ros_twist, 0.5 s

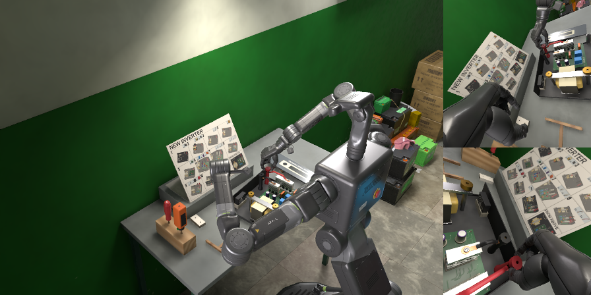R 461 -102 109, -1 0 -100, 71 70 -1, 10, tips 15 31 124, 15 66 125, 6 45 64, -10 43 57, -22 42 52. L 366 303 272, 0 0 -100, -71 71 0, 19, tips 15 -23 124, 15 -71 125, 6 -43 74, -10 -40 66, -22 -39 59. Base. Camera -531 1197 1375, 58 -57 -57, -70 -71 -1

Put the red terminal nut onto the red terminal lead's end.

right_twist: {linear: {x: 0.001, y: -0.002, z: 0.002}, angular: {x: 0.01, y: 0.00, z: -0.25}}
right_gripper: {position: 0.000}
right_thumb: {thumb_x: 0.001, thumb_y: 0.017, thumb_z: -0.004}
right_index: {index_x: 0.002, index_y: -0.017, index_z: -0.005}
right_middle: {middle_x: 0.000, middle_y: 0.000, middle_z: -0.002}
right_ring: {ring_x: 0.000, ring_y: 0.000, ring_z: -0.003}
right_little: {little_x: 0.000, little_y: 0.000, little_z: 0.000}
left_twist: {linear: {x: 0.000, y: 0.000, z: 0.000}, angular: {x: 0.00, y: 0.00, z: 0.00}}
left_gripper: {position: 0.019}
left_thumb: {thumb_x: 0.000, thumb_y: 0.000, thumb_z: 0.000}
left_index: {index_x: 0.000, index_y: 0.000, index_z: 0.000}
left_middle: {middle_x: 0.000, middle_y: 0.000, middle_z: 0.000}
left_ring: {ring_x: 0.000, ring_y: 0.000, ring_z: 0.000}
left_little: {little_x: 0.000, little_y: 0.000, little_z: 0.000}
cmd_vel: {linear: {x: 0.000, y: 0.000}, angular: {z: 0.000}}
